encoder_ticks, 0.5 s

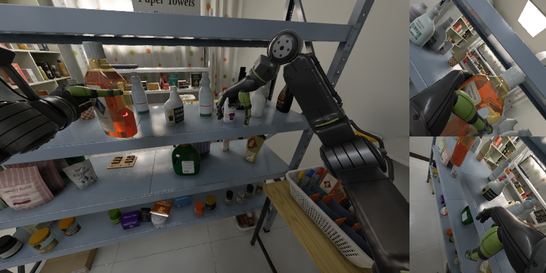R joints 95 31 -43 80 83 -102 -2, 530 -155 1260, 3 -3 -100, 66 75 0, 78, tips 15 0 124, 24 93 125, 6 94 125, -10 40 66, -22 39 59. L joints 86 58 -54 123 26 -73 150, 559 230 1357, 83 -56 0, -56 -83 0, 96, tips 13 18 120, 20 -112 120, 3 -112 123, -13 -111 120, -30 -107 101. Torso joints 442. Base. Head -7 30. Camera 116 -9 1436, 86 -11 -50, -12 -99 0
3124,2402,1557,2962,2989,891,2027,78,15,0,124,24,93,125,6,94,125,-10,40,66,-22,39,59,3029,2711,1431,3444,2344,1215,3759,96,13,18,120,20,-112,120,3,-112,123,-13,-111,120,-30,-107,101,442,0,0,2048,1969,2387

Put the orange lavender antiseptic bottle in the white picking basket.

3159,2381,1557,2915,2991,872,1996,78,15,0,124,24,93,125,6,94,125,-10,40,65,-21,39,58,2997,2599,1376,3490,2274,1223,3813,96,15,-14,124,22,-94,125,5,-95,125,-12,-99,123,-30,-103,104,440,0,0,2048,1969,2387
